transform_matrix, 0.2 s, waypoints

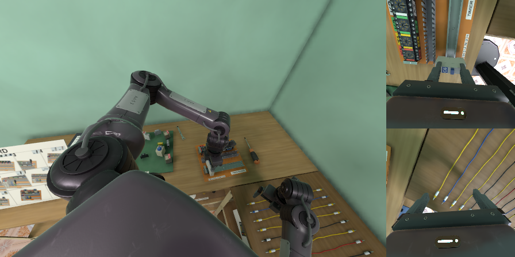R 432 -103 59, 0 0 -100, 0 -100 0, 110. L 402 197 95, 0 0 -100, -56 -83 0, 44. Base. Head 43 48. Camera 114 54 713, 49 46 -75, 68 -73 0
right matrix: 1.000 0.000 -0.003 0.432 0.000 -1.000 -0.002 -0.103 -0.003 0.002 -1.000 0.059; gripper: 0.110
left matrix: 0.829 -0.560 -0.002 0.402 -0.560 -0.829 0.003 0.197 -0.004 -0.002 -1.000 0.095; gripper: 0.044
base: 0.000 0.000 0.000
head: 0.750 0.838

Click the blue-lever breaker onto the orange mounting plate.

right matrix: 1.000 0.000 -0.002 0.431 0.000 -1.000 -0.001 -0.102 -0.002 0.001 -1.000 0.060
left matrix: 0.823 -0.568 0.000 0.401 -0.568 -0.823 -0.001 0.198 0.001 0.001 -1.000 0.085; gripper: 0.034
